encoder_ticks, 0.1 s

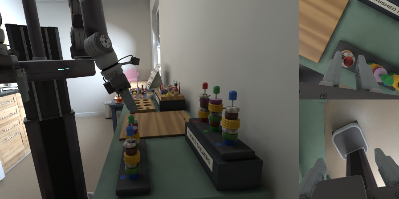R joints -17 8 32 124 0 16 32, 310 -114 231, 0 0 -100, -26 -97 0, 94. L joints -8 38 21 105 -62 27 -38, 437 229 168, 9 39 -92, 97 -25 -2, 28. Torso joints 885. Base. Camera 921 -23 317, -81 55 -23, 57 82 -4
1858,2136,2415,3457,2048,2230,2408,94,1962,2482,2289,3244,1341,2353,1612,28,885,0,0,2048

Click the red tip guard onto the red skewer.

1858,2136,2416,3457,2048,2230,2408,94,1959,2489,2300,3235,1325,2349,1632,28,885,0,0,2048
